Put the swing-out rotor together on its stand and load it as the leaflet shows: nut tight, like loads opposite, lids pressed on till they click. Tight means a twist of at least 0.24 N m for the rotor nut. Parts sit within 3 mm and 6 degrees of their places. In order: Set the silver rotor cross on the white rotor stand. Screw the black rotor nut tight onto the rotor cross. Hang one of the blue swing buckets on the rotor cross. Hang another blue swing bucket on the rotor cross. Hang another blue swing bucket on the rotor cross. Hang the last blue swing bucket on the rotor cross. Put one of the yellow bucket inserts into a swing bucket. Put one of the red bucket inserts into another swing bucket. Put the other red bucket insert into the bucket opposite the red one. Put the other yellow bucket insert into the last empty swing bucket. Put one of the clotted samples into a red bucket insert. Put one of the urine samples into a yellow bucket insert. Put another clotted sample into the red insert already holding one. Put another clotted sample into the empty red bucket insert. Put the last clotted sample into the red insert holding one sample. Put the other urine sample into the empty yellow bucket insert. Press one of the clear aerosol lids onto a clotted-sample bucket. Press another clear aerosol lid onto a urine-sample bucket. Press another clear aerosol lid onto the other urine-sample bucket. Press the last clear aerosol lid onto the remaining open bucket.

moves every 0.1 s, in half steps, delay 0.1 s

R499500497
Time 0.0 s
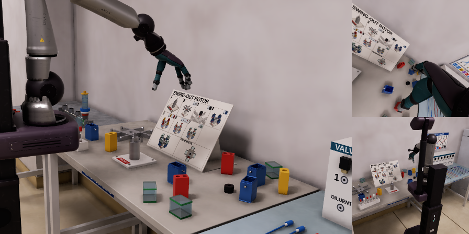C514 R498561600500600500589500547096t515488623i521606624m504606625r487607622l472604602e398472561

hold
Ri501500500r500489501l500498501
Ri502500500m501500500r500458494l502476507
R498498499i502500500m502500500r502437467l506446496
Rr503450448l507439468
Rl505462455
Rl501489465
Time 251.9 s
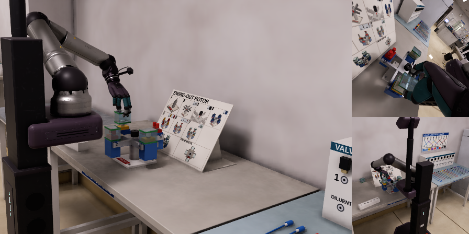C514 R447605679500600500558500418037t515521624i524573625m507573625r490543556l478542551e367513651

R500536497
R501526498500502500500
R501518498
R500516497
R500512497
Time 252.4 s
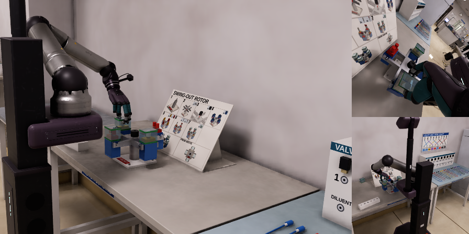C514 R447611679500600500557500418037t515521624i524573625m507573625r490543556l478542551e367516654

R500512497t503532490i498483496
R500512497t503533489
Rt504534489m499484495
hold
Rt504535488i498482495m499483494
hold
R500510497
R500502497t504536488
R500492497
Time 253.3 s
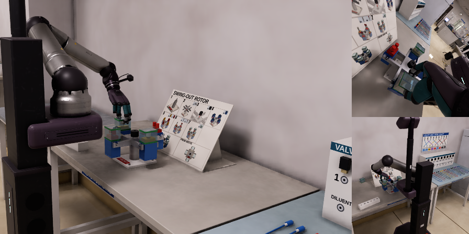C514 R447612679501600500557500418037t515521624i524572625m507573624r490543556l478542551e367516654

R500476497t504536487
R500460497
R498448499498498499500
R499446502t504535488i498483496m499484495
R498458503500496500500
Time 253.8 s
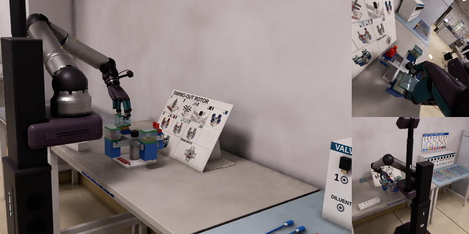C514 R447606679501600500557499418037t515521624i524572625m506573625r490543556l478542551e367514652

R498470503
Rt504533489i498483496
hold
Rt503532490i498484496m500485495
hold
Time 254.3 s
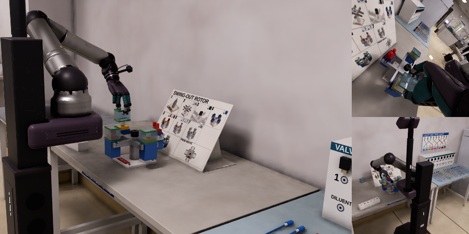C514 R447601680501600500559499419037t515521624i523573625m506573625r490543556l478542551e367511649

hold
Ri499484496
hold
hold
hold
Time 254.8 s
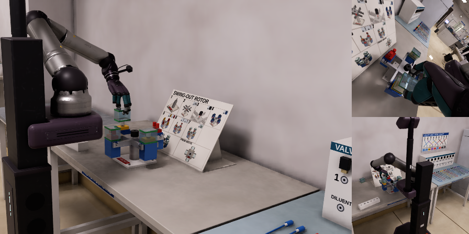C514 R447601680501600500559499419037t515521624i524573625m507573625r490543556l478542551e367511649

R502496497
R503496492
R504504491
R504518491498502499500t503531490i498485496
R502538494
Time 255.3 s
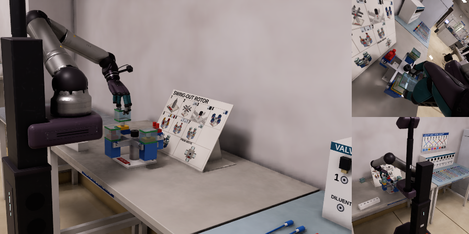C514 R447601679500600500559499419037t515521624i524573625m507573625r490543556l478542551e367511649

R501552496
R500552497
R500544497t503532489i498484496
R500532497
R498524499
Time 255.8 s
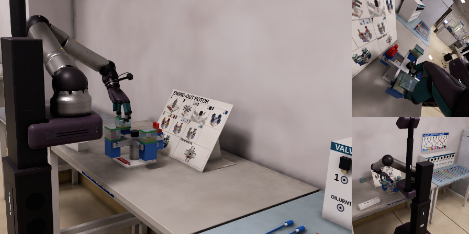C514 R447610679501600499558498418037t515521624i524573625m507573625r490543556l478542551e367515653

R498516499
R500514497t503534489i499483496m499484495
hold
hold
R501504498e492510501
R501494498
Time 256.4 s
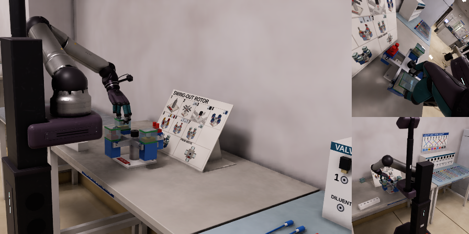C514 R447612679501600499558499418037t515521624i524573625m507573625r490543556l478542551e367516654

R501480498
R501466498500498500500
R498454499
R497454500
R496464502502498501500t504532490i498484496
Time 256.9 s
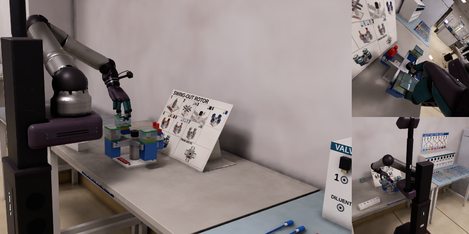C514 R447607679501600499558499419037t514521624i525573625m507573625r490543556l478542551e367515652

R498476503
hold
hold
hold
hold
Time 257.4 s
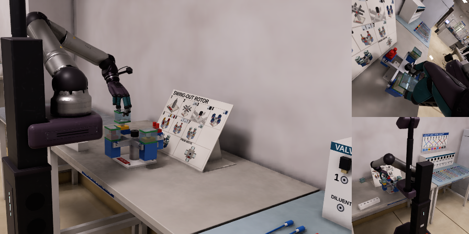C514 R447603680500600500559500419037t515521624i524573625m507573625r490543556l478542551e367512650

hold
hold
hold
R501496496
R501492496498502499500
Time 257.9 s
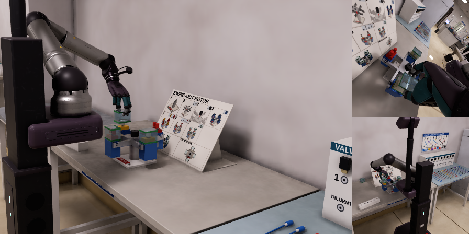C514 R447603680500600500559500419037t515521624i524573625m507573625r490543556l478542551e367512650

R500486493
R500486493498504499500
R500496493497504500500
R502510494
R502532497
